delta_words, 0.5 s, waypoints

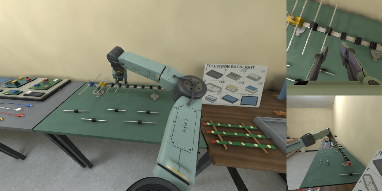R -153 348 597, -9 88 46, 98 0 21, 38. Base. Camera 505, 0 61 79, 100 0 0

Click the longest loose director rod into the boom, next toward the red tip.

R right 67 down 10 near 103 tipnear 1 ccw 33 B500500500
